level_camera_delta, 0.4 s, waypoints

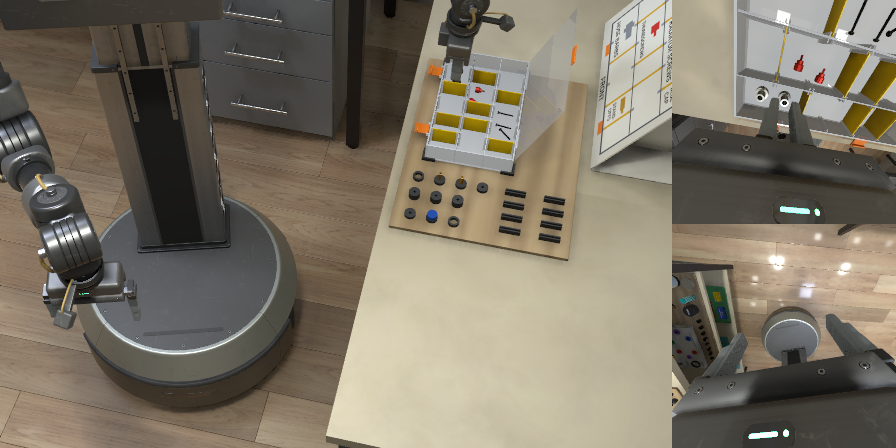R -375 1398 795, 0 100 0, -100 0 -8, 110. L 257 1498 1430, 0 100 0, -22 0 -98, 15. Base. Camera 1554, 0 82 57, 100 -1 0

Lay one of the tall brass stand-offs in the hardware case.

R500500500 L490469448500500500500 B500500500
